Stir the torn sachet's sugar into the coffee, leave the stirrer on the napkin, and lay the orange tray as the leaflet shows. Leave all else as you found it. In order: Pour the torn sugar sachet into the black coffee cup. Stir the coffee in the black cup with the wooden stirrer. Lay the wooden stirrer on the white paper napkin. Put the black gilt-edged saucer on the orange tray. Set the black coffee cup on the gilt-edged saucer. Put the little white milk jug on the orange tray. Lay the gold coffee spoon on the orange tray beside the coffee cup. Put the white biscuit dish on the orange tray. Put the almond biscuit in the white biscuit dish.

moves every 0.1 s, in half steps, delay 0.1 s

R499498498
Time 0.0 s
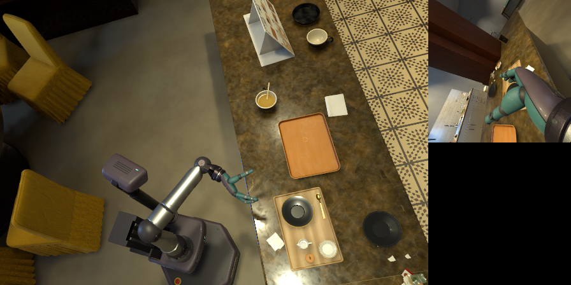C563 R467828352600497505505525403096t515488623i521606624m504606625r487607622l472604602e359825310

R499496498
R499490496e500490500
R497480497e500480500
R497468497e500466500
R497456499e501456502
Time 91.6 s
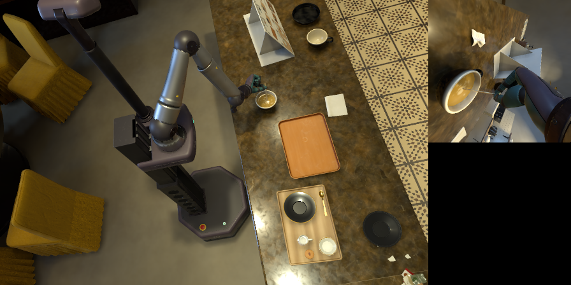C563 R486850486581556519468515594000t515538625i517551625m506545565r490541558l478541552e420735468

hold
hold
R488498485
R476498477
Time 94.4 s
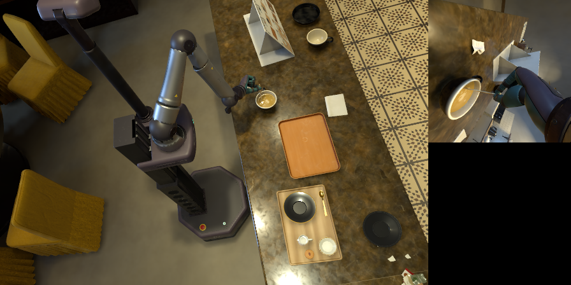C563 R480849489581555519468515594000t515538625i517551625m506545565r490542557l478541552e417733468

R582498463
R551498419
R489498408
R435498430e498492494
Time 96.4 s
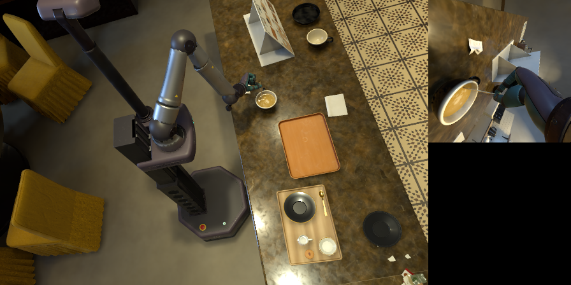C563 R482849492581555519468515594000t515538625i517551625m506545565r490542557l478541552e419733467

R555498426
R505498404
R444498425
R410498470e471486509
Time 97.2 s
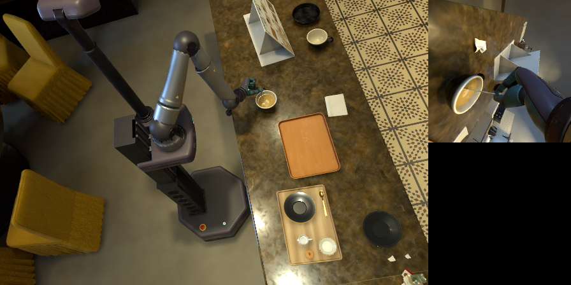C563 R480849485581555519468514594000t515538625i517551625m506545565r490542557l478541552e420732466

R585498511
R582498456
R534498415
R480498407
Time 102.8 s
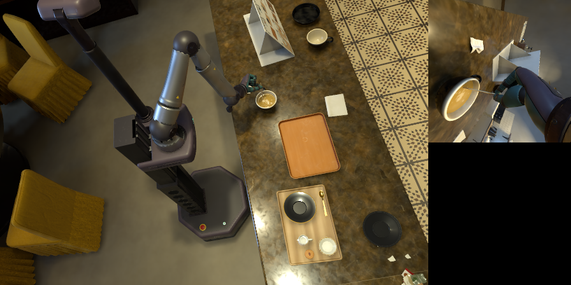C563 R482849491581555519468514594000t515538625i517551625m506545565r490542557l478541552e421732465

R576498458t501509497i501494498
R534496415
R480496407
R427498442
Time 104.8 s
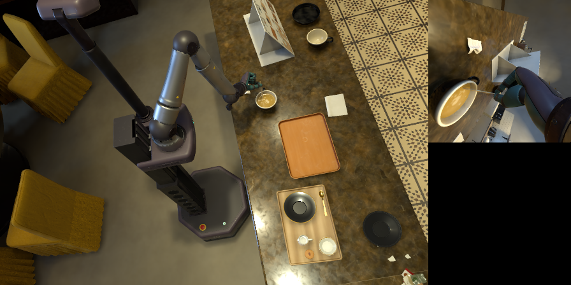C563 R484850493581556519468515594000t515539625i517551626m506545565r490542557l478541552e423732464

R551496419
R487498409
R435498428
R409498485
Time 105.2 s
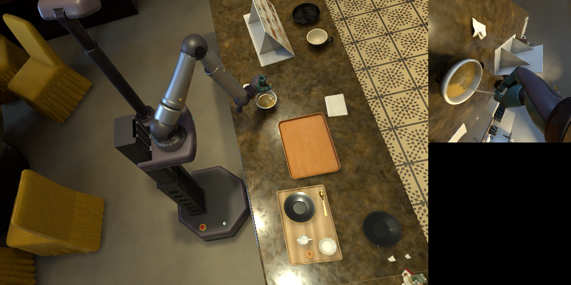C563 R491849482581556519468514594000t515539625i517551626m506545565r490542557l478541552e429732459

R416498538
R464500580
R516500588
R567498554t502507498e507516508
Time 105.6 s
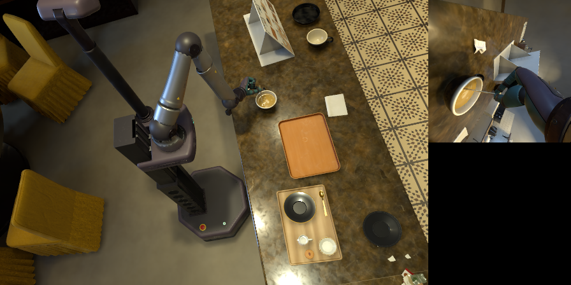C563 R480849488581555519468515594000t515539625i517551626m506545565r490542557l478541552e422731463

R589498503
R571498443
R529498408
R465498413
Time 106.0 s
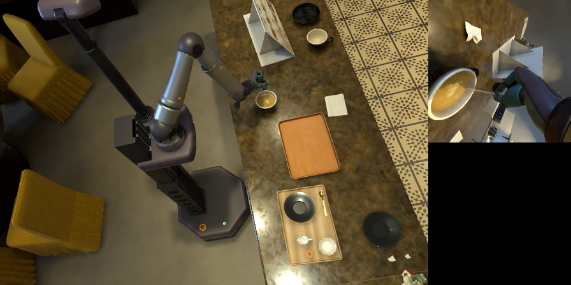C563 R492850491581556519468515594000t515539625i517551626m506545565r490542557l478541552e427733461

R420496447
R407498509
R428498559
R486500587
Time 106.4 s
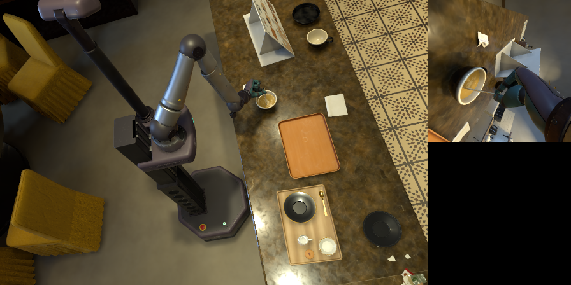C563 R483849480581556519468514594000t515539625i517551626m506545565r490542557l478541552e427731459

R539498581
R579498534
R588498478
R555498424e543510473
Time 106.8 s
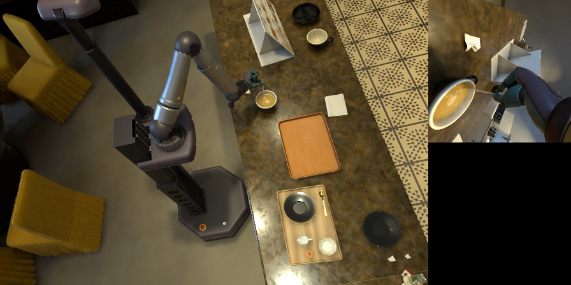C563 R486849494581555519468515594000t515539625i517551626m506545565r490542557l478541552e424732462

R505498404
R445498427
R410498470
R415498530
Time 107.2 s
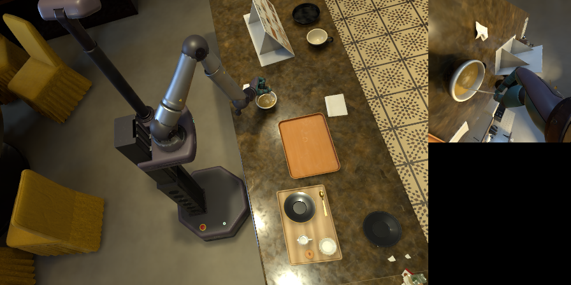C563 R488849480581556519468514594000t515539625i517551626m506545565r490542557l478541552e428731458

R447500574
R508498584
R558498568
R585498511
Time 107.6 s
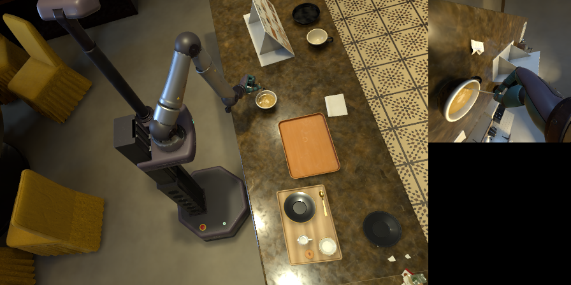C563 R480849490581555519468514594000t515539625i517551626m506545565r490542557l478541552e423730462

R582498456
R536498414
R482496406
R427498442
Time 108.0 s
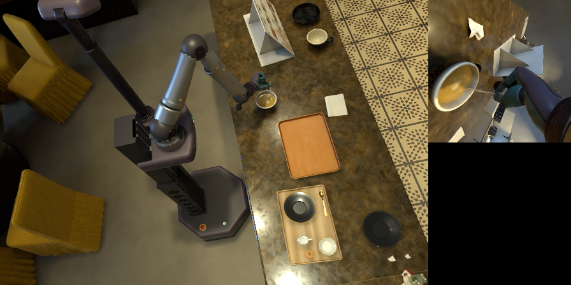C563 R493850485581556519468515594000t515539625i517551626m506545565r490542557l478541552e430732457

R405498493e464488518
R425500552
R468500585
R530498580
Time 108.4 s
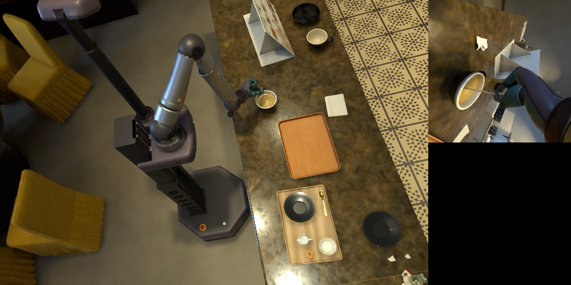C563 R481849483581556519468514594000t515539625i517551626m506545565r490542557l478541552e426730459

R573498547
R587498487
R568498436
R512498408
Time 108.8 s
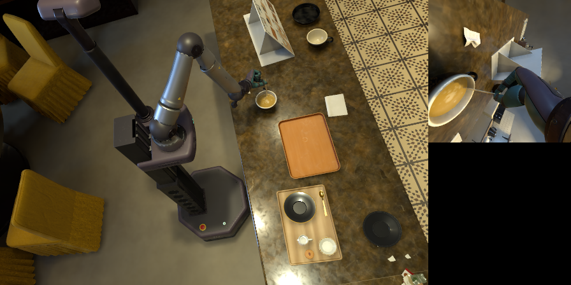C563 R489849493581556519468515594000t515539625i517551626m506545565r490542557l478541552e426732460

R457496414
R415498462
R406498518
R443500569
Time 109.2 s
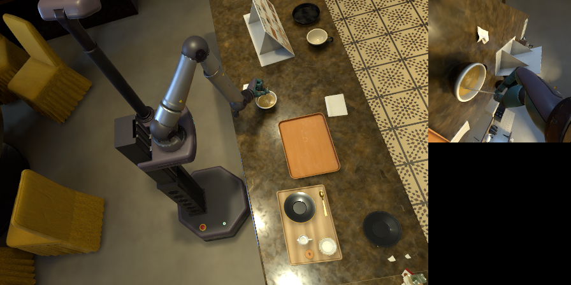C563 R487849479581556519468514594000t515539625i517551626m506545565r490542557l478541552e429731456

R493500588
R551500568
R583498527
R566496471e532512484
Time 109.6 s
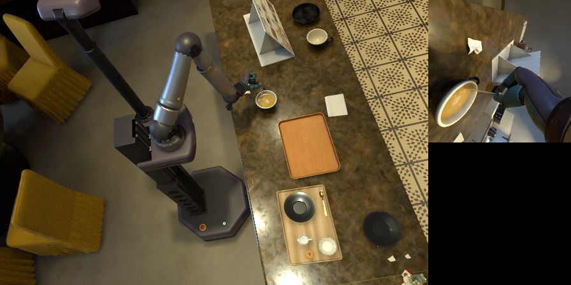C563 R484850493581556519468515594000t515539625i517551626m506545565r490542557l478541552e426731460

R525496437
R482498447
R464498479
R470498501
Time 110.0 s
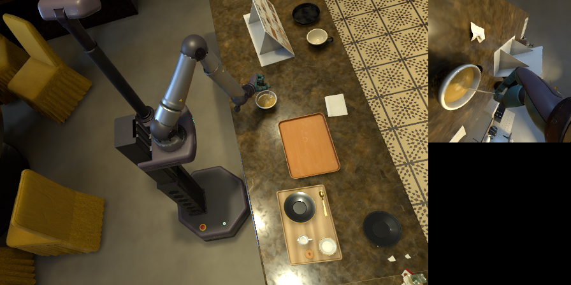C563 R489849486581556519468514594000t515539625i517551626m506545565r490542557l478541552e428731458

R482498504
hold
hold
hold
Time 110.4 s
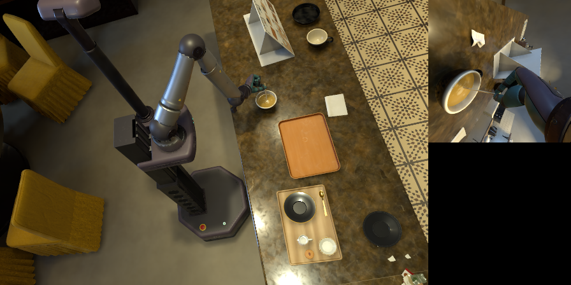C563 R486849487581556519468514594000t515539625i517551626m506545565r490542557l478541552e427731458

R487498482
R473498474
R459498494
R457498533t501507497i501492497
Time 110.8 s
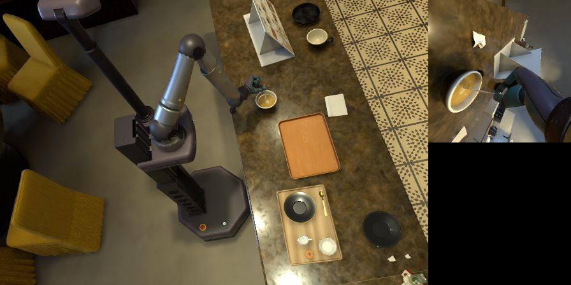C563 R485849485581556519468515594000t515539625i517551626m506545565r490542557l478541552e427730458

R491500567
R538500571
R581500527
R593498469
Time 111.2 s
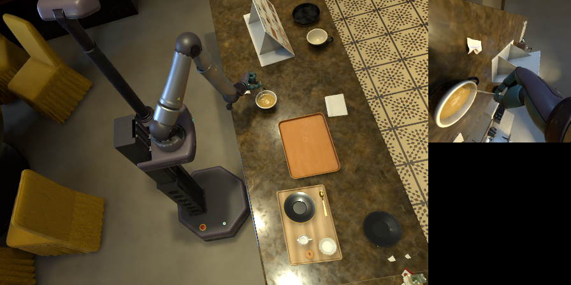C563 R484849494581556519468515594000t515538624i517550625m506545565r490542557l478541552e426731460

R557498414
R504496392
R439498416
R400498463
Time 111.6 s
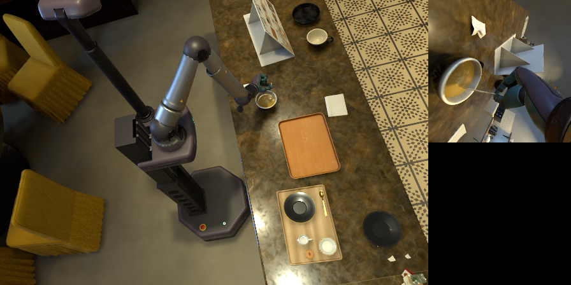C563 R493849481581556519468514594000t515538624i517550625m506545565r490542557l478541552e432731454

R402498530
R433498579
R496500598
R553500585e496516523
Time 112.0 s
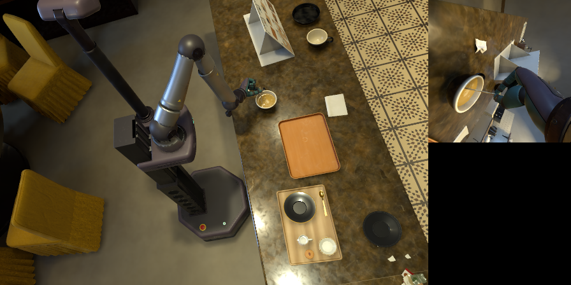C563 R478849487581555519468514594000t515538624i517550625m506545565r490542557l478541552e425729459

R594498529e527520498
R599498469
R559496414
R504498392
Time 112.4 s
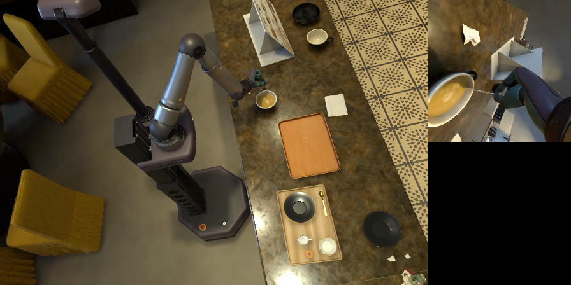C563 R491850493581556519468515594000t515538624i517550625m506545565r490542557l478541552e428732458

R438498414
R400498461
R401498531
R432498581
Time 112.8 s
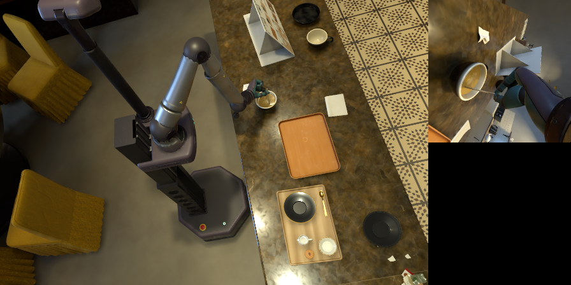C563 R486849479581556519468514594000t515538624i517550625m506545565r490542557l478541552e431730454

R496500598
R555498584
R593498527
R599498469
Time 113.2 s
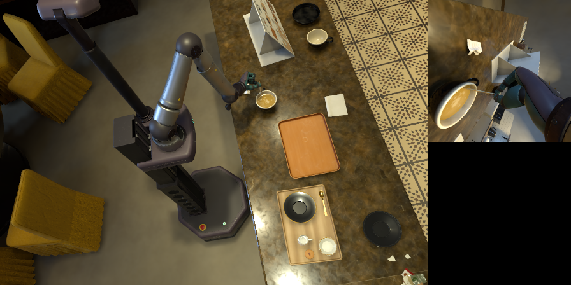C563 R484849494581555519468515594000t515538624i517550625m506545565r490542557l478541552e427731458

R560498415
R505498393
R438498414
R400496461
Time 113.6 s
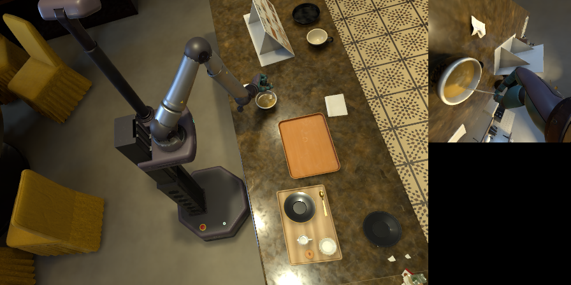C563 R493850482581556519468514594000t515538624i517550625m506545565r490542557l478541552e433730452

R402498528e454488532
R432500579
R497500599
R553498585
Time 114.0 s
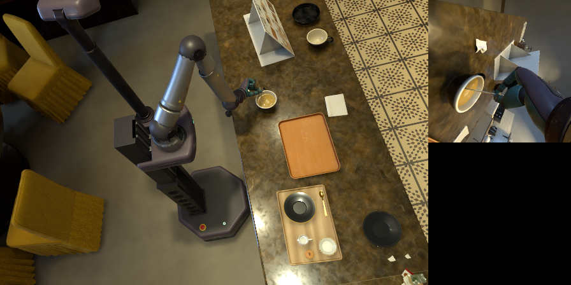C563 R479849484581555519468514594000t515538624i517550625m506545565r490542557l478541552e427729456

R594498529
R599498469
R559498414
R504496392
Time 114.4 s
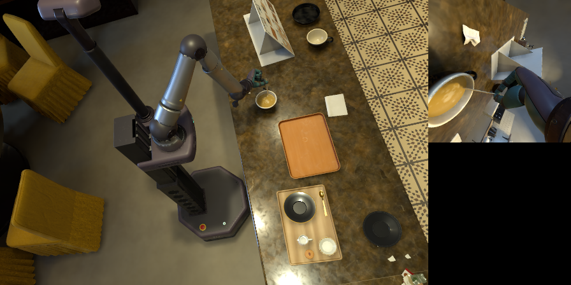C563 R491850493581556519468515594000t515538624i517550625m506545565r490542557l478541552e430731456

R438498414
R400496463
R402498528
R433500579
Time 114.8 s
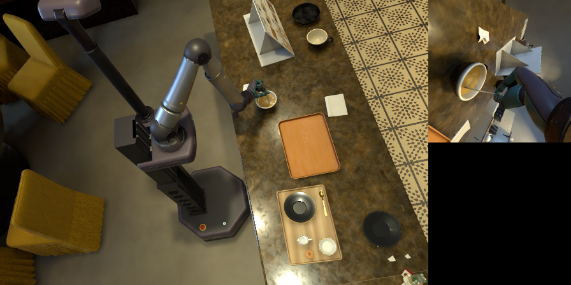C563 R486849479581556519468514594000t515538624i517551625m506545565r490542557l478541552e432729451

R496500598
R553500585
R592498529
R599498469
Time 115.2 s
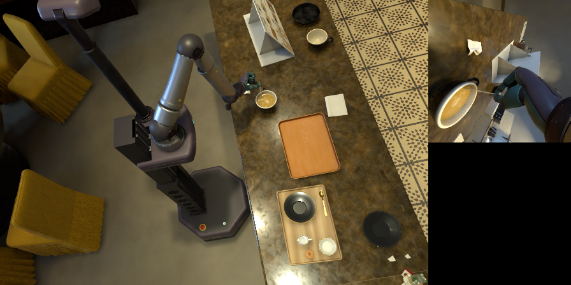C563 R482850493581555519468515594000t515538624i517551625m506545565r490542557l478541552e427729457

R559498414
R504496392
R439496416
R400496463e476484509
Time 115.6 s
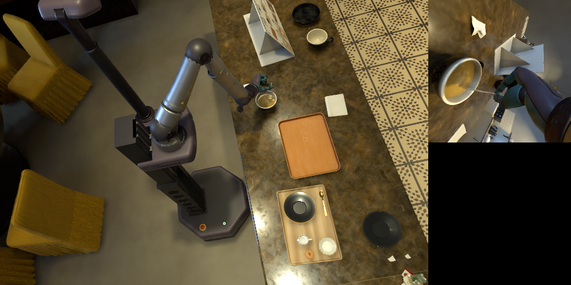C563 R494850484581556519468514594000t515538624i517551625m506545565r490542557l478541552e434731451

R402500528
R433500579
R498500597
R555498584
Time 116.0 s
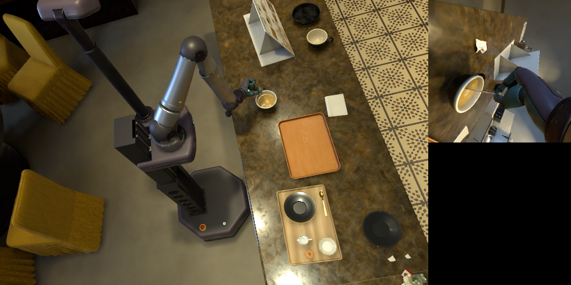C563 R479849484581555519468514594000t515538624i517551625m506545565r490542557l478541552e429728454

R594498529
R598498470
R557498414
R504496392
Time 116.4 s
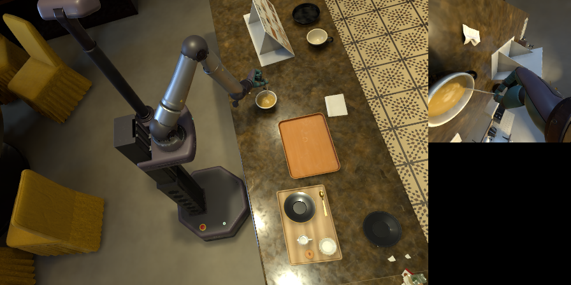C563 R491850493581556519468515594000t515538624i517551625m506545565r490542557l478541552e431731454

R439498416
R400498463
R402500528
R433498579
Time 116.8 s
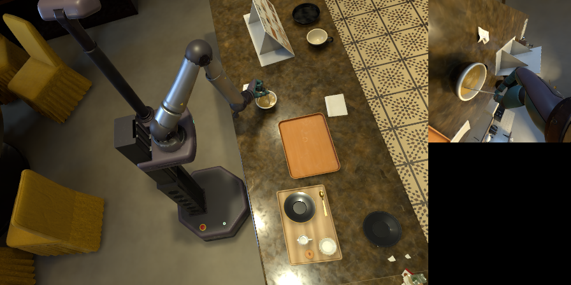C563 R484849479581556519468514594000t515538624i517551625m506545565r490542557l478541552e432728451

R496498598
R553498585
R594498529
R599498469
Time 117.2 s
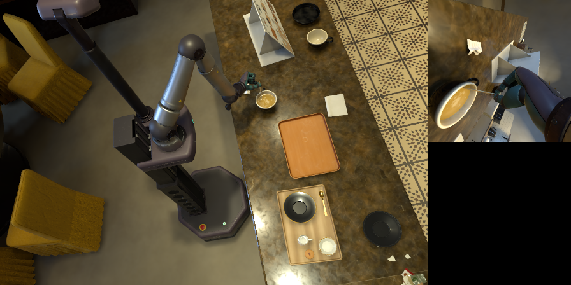C563 R482849493581555519468515594000t515538624i517551625m506545565r490542557l478541552e428729455

R559498414
R504498392
R439498416
R400498463
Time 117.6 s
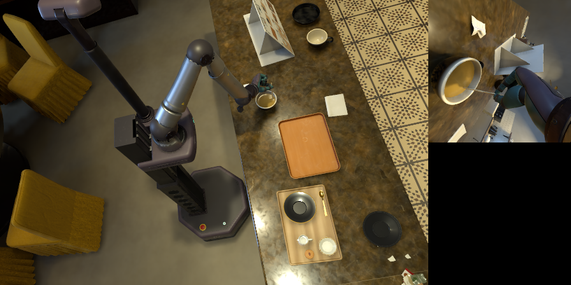C563 R494849484581556519468515594000t515538624i517551625m506545565r490542557l478541552e435730449

R402498528
R433498579
R497498599
R551500583
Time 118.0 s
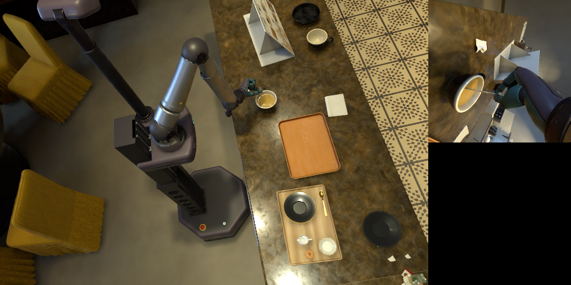C563 R479849484581555519468514594000t515538624i517551625m506545565r490542557l478541552e430728452

R575498523
R565498463
R522498440
R482498453
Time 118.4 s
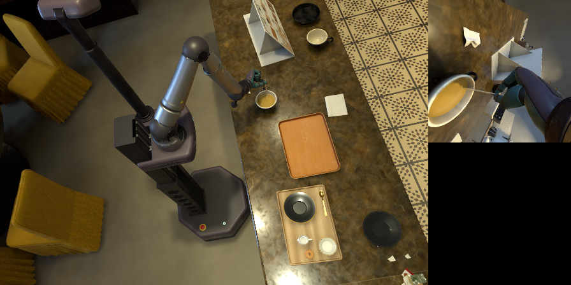C563 R489849492581556519468515594000t515538624i517551625m506545565r490542557l478541552e432730452

R471498479
R480498493
hold
hold
